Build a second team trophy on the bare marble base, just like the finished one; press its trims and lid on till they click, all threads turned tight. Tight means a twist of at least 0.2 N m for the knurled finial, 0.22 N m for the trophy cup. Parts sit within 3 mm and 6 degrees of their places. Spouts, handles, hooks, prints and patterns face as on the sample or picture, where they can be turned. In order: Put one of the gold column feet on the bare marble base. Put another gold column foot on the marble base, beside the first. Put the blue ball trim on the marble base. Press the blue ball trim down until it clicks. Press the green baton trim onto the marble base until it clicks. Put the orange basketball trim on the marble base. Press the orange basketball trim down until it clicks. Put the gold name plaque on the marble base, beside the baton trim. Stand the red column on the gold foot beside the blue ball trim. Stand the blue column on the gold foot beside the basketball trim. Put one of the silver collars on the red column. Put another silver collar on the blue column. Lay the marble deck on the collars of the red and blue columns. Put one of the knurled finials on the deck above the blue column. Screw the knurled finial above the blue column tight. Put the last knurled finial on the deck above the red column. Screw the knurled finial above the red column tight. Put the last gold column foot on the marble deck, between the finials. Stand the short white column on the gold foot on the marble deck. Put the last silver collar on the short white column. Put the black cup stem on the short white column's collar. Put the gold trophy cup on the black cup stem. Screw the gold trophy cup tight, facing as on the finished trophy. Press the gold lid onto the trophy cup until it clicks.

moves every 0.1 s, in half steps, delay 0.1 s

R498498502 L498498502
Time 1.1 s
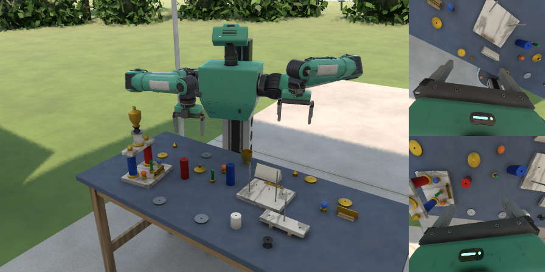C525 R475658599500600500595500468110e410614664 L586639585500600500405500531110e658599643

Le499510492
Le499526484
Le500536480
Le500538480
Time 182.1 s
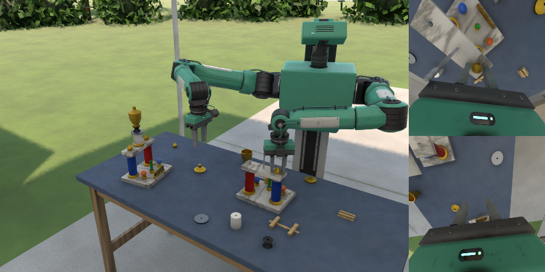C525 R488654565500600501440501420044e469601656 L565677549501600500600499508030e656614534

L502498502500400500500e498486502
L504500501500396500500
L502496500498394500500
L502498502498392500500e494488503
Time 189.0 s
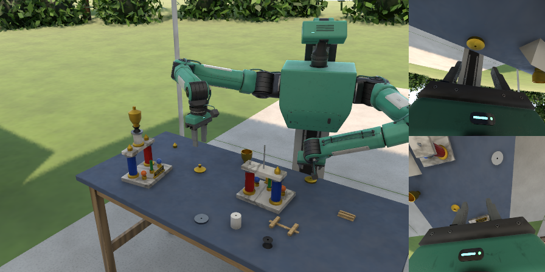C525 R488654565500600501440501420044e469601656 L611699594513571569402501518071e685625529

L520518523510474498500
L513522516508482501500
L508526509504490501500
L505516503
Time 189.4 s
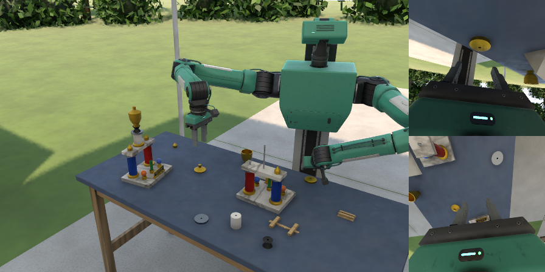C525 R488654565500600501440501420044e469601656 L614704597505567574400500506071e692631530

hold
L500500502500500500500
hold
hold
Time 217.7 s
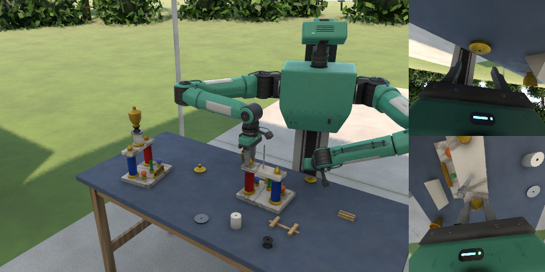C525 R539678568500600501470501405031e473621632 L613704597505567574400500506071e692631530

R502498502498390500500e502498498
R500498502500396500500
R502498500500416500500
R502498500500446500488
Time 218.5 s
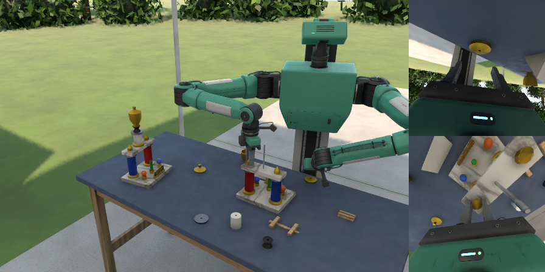C525 R539678568500600500506500400024e473621632 L613704597505567574400500506071e692631530

R502498502500608500494
R502498502502610500500
R502498502502610500500e500496498
R502498502502610500500
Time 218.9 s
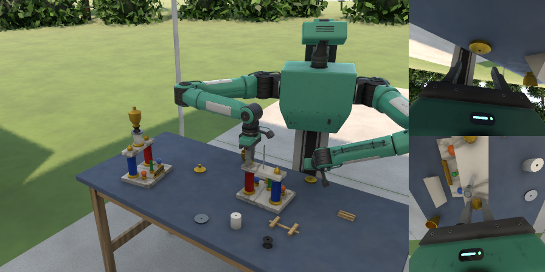C525 R539678568500600500431501427024e472621632 L613704597505567574400500506071e692631530

R502498502502610500500
R502498502502606500500
R502498502502586500500e500498498
R502498502500556500510
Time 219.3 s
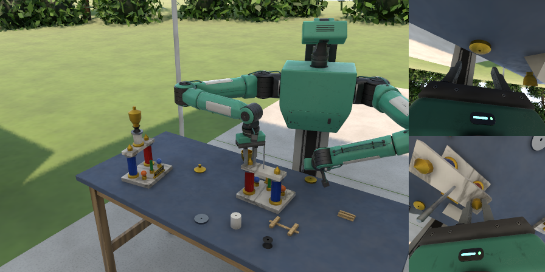C525 R539678568500600501400500494024e473621632 L613704597505567574400500506071e692631530

R502498502500500500507
R500498502500448500500
R500498500500414500500
R502498502500396500500e503498495
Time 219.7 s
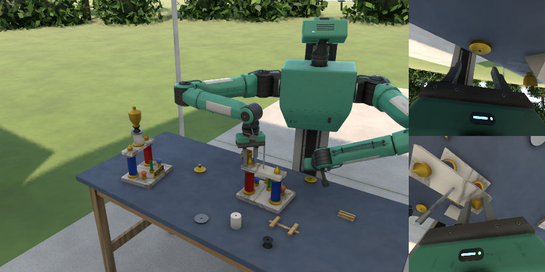C525 R539679568500600501405501467031e472622632 L613704597505567574400500506071e692630530

R502496502498390500500
R502496502498390500500
R502496502500390500500e501500496
R502500502500388500500
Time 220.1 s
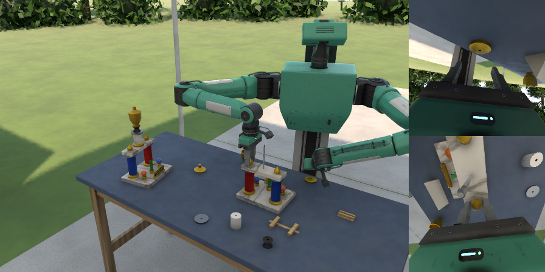C525 R539678568500600501469501405031e473621632 L613704597505567574400500506071e692631530

R502498500498390500500
R500500502498394500500e498500502
R500498502500414500500
R502498502500442500500
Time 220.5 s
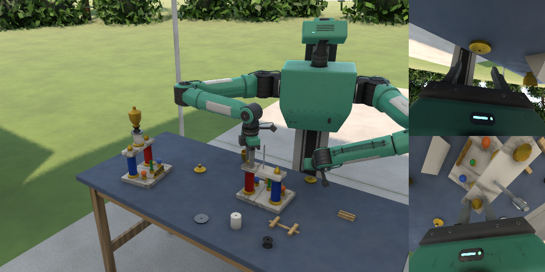C525 R539678568500600500533500405031e472621632 L613704597505567574400500506071e692630530

R502498502500470500500
R502498500500490500500
hold
R502498502
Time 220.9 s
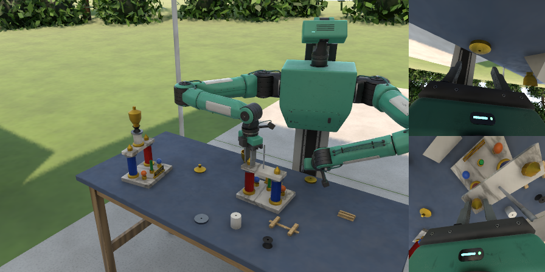C525 R539678568501600500546500411031e472622632 L613704597505567574400500506071e692631530

R502498502500506500488
R502498502500532500500
R502498502500562500500
R502498502500586502500
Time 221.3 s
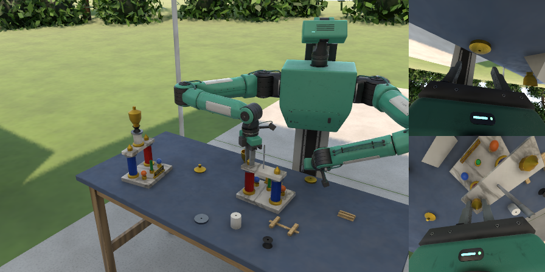C525 R539678568501600500523500403024e472622632 L613704597505567574400500506071e692630530

R502498502500602502500e501496496
R502498502500608500494
R502498502502610500500
R502498502502612500500e500498498
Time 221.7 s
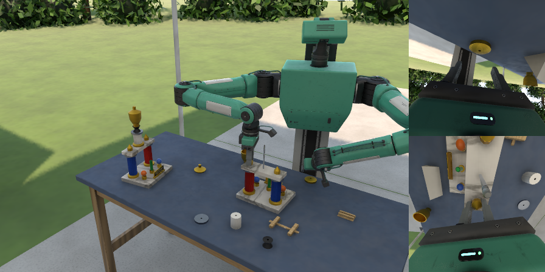C525 R539678568500600500448500415024e473622632 L613704597505567574400500506071e692631530

R502498502500610500500
R502498502500610500500
R502498502502606500500e498498500
R502498502502584500500
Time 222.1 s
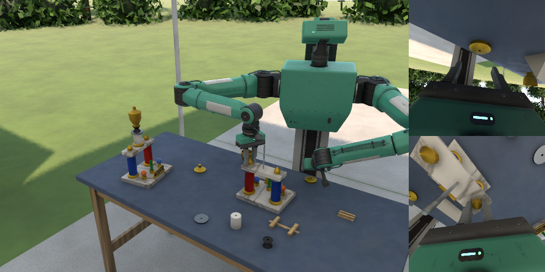C525 R539678568500600501402500479024e473621632 L613704597505567574400500506071e692630530

R502496502500554500510
R502496502500500500507
R500498502500450500500
R502500502500414500500
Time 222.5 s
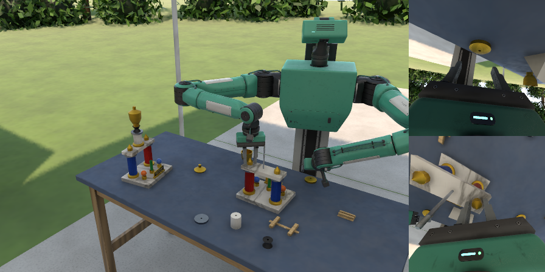C525 R539678568500600501403500476031e473621632 L613704597505567574400500506071e692630530

R502498502500398500500e503498495
R502498500498390500500
R500496500498390500500
R500496502500390500500e498498500
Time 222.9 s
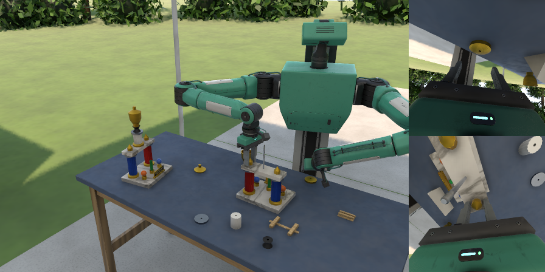C525 R539678568500600500442500419031e473622632 L613704597505567574400500506071e692631530

R503500504500390500500
R502500502500388500500
R502500502500392500500
R502496500498416500500
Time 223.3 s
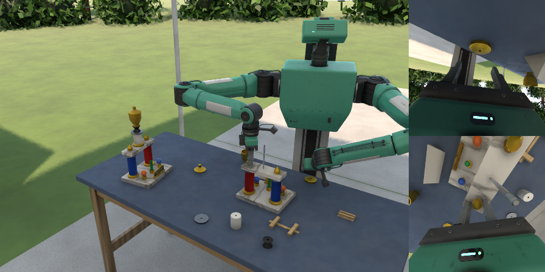C525 R539678568500600501519500402031e472622632 L613704597505567574400500506071e692630530

R502498502498446500488
R502498502500500500500e502494498
R502498502502552500500
R502498502502586500500
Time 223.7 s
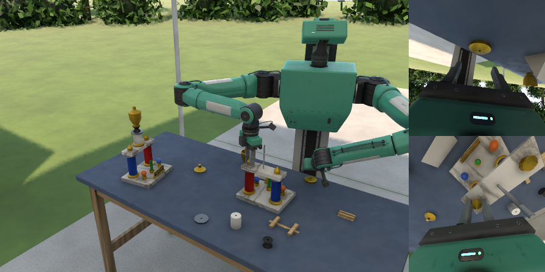C525 R539678568500600500515500401024e472621632 L613704597505567574400500506071e692631530

R502498502500602500494
R502498502500608500500e503496495
R500498502500610500500
R502498502502610500500
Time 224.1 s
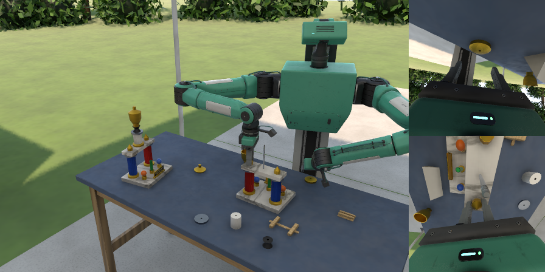C525 R539678568500600500447500415024e472621632 L614704597505567574400500506071e692631530

R502498502502610500500
R502498502502610500500e500496498
R502498502502606500500
R502498502502586500500
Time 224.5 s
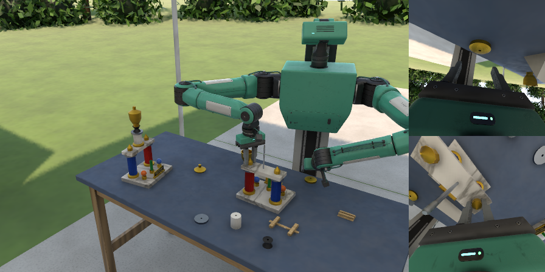C525 R539678568500600501401500488024e473621632 L614704597505567574400500506071e692631530

R502498502500554500510
R502498502500500500507
R500498502500448500500
R500498502500414500500e503498495
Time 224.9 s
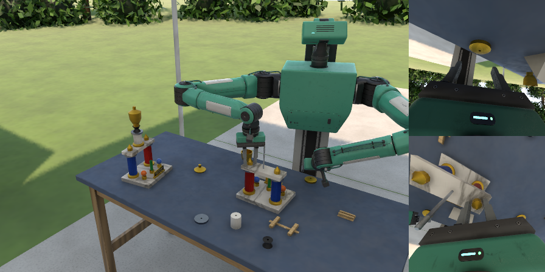C525 R539678568500600501401501484031e473621632 L613704597505567574400500506071e692631530

R502498502500398500500
R502498502498390500500
R502498502498390500500
R500498502500390500500e503498495
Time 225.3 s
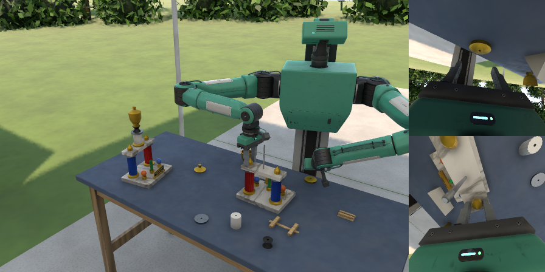C525 R539678568500600500450500413031e472622632 L613704597505567574400500506071e692631530

R502498500500388500500
R502498500498390500500
R502498502498394500500
R500498502500416500500e502496498
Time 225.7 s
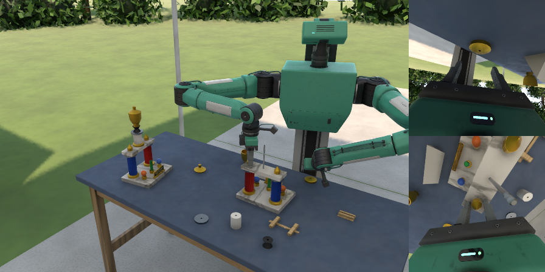C525 R539678568500600500519500402031e472622632 L613704597505567574400500506071e692631530

R502498502500446500488
R502498502500500500500
R502498502500550500500
R502498502500586500500
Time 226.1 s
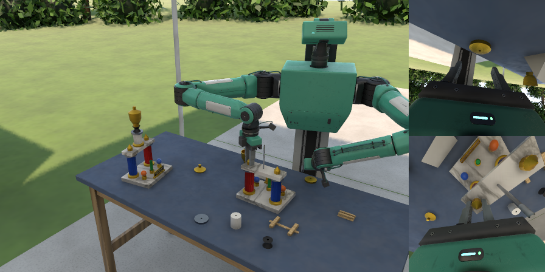C525 R539678568500600500524500403024e472621632 L613704597505567574400500506071e692631530

R502498502500604500494
R502498502502608500500e500496498
R502498502502610500500
R502498502502612500500
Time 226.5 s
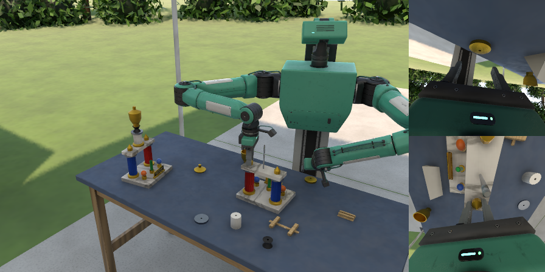C525 R539678568500600500439500421024e472621632 L613704597505567574400500506071e692631530

R502498502502610500500
R502498502502610500500e503496495
R502498502502608500500
R502498502500586500500
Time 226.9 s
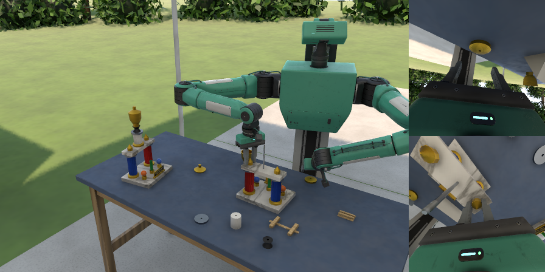C525 R539678568500600501402500480024e473621632 L614704597505567574400501506071e692631530

R502498502500552500510
R502498500500500500507
R502498500500450500500
R502498502500414500500e500500498
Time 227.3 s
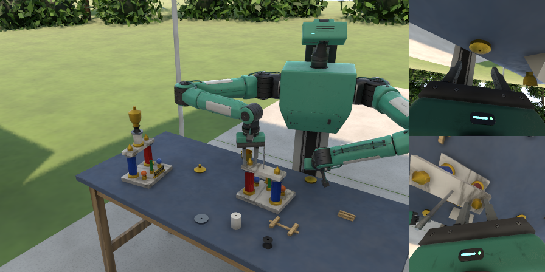C525 R539678568500600501401500484034e473621632 L613704597505567574400500506071e692631530

R500498502500398500500
R500498502498392500500
R502498502498388500500e502500498
R502498502500390500500
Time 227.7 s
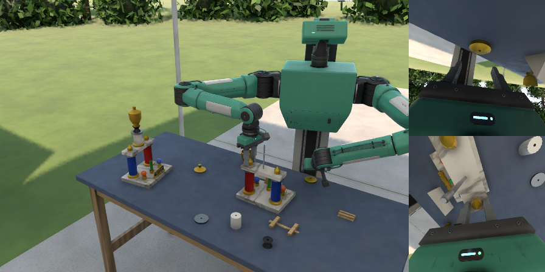C525 R539678568500600500442500419031e473621632 L613704597505567574400500506071e692631530

R502498502500390500500
R502498502498390500500e500500500
R500498502498394500500
R500498502500416500500
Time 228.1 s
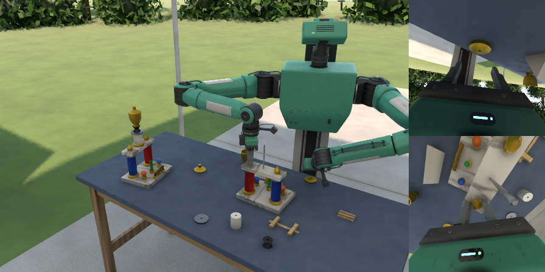C525 R539678568500600500526500404031e472621632 L613704597505567574400500506071e692631530

R502498500500440500500
R502498500500468500500
R502498502
hold
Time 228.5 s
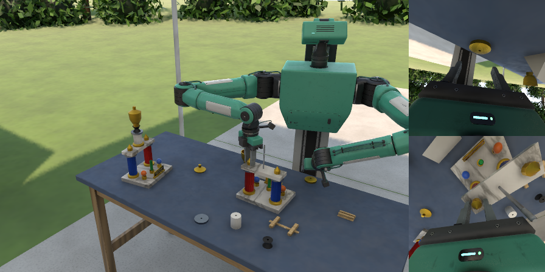C525 R539678568500600500545500411031e472622632 L613704597505567574400500506071e692631530

hold
R502498502500532500488
R502498502500564500500e503496495
R500498502500588500500
R500498502500602500500
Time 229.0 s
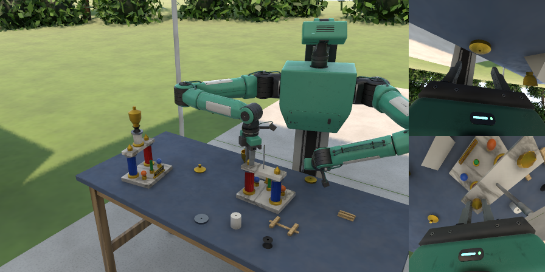C525 R539678568500600500516500401024e472621632 L613704597505567574400500506071e692631530

R500498502500610500494
R502498502502610500500e501494496
R502498502502610500500
R502498502502610500500
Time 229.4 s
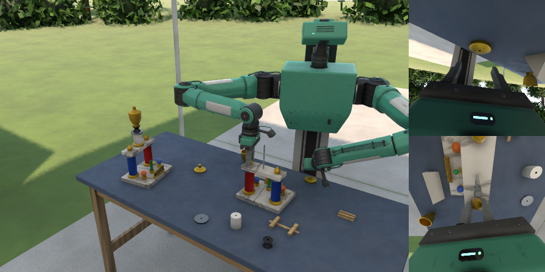C525 R539678568500600500432500427024e472621632 L613704597505567574400500506071e692631530

R500498502502610500500
R500498502502606500500e503494495
R500498502500586500500
R502498502500556500510
